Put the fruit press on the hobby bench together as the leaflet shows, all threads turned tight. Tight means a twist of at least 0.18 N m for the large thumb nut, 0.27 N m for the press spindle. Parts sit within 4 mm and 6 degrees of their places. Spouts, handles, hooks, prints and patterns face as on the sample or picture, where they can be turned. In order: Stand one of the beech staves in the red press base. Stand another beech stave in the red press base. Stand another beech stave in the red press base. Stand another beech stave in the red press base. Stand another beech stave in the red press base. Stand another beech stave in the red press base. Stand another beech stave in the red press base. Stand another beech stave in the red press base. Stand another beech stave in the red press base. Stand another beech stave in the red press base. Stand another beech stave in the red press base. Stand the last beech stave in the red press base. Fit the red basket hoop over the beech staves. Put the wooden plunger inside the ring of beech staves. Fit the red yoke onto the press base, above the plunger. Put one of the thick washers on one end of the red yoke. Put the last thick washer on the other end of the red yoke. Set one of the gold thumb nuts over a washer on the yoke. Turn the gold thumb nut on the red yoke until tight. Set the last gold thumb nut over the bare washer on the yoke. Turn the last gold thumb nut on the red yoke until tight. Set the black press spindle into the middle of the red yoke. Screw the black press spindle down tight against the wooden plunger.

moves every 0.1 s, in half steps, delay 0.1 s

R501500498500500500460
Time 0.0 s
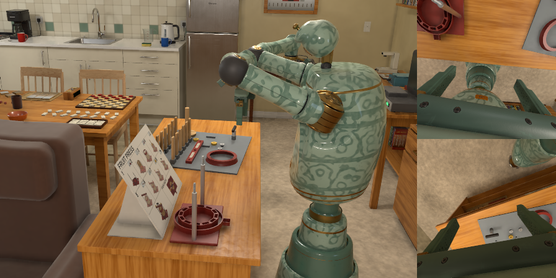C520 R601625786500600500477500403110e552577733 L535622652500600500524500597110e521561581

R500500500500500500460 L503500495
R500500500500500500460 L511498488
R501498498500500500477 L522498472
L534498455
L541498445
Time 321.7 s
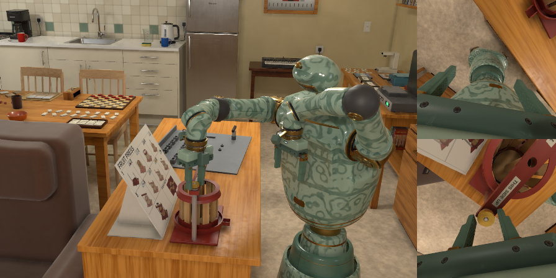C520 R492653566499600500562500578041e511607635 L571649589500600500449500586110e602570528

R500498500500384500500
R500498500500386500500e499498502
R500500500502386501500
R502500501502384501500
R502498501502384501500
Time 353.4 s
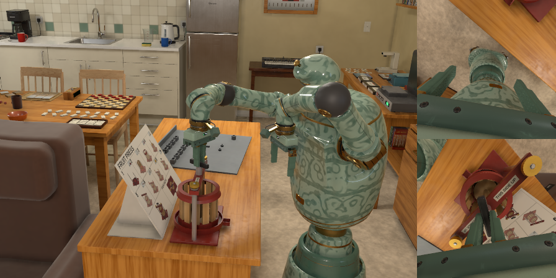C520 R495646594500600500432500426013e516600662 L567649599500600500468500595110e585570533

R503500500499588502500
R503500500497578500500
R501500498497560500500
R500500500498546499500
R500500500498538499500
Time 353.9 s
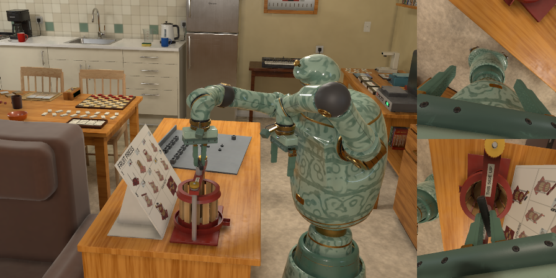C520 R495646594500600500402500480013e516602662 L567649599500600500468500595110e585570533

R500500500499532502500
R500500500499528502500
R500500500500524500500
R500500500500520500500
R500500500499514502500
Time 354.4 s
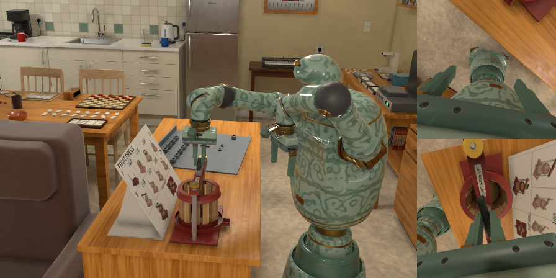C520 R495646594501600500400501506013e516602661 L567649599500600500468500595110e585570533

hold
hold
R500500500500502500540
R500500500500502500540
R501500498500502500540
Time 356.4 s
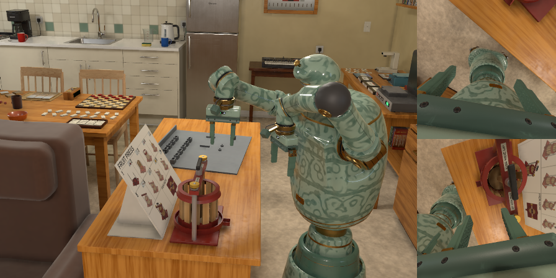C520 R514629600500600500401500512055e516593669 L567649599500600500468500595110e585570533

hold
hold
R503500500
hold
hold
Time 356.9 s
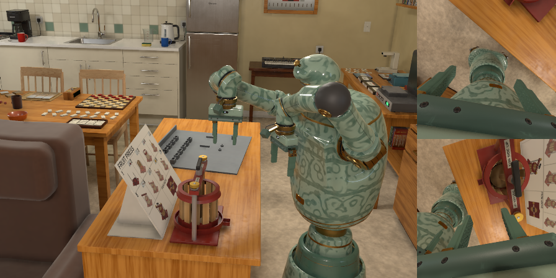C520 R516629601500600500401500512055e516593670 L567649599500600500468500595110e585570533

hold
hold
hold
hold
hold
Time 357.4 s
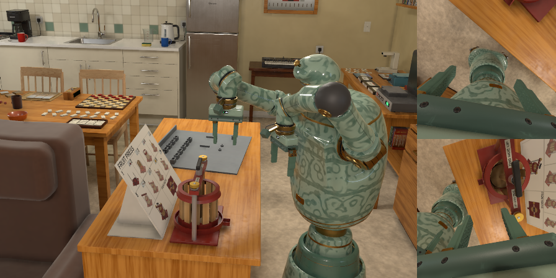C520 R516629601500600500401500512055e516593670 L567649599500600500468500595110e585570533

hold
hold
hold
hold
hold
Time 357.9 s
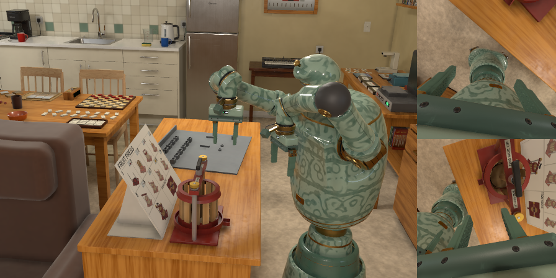C520 R516629601500600500401500512055e516593670 L567649599500600500468500595110e585570533

done
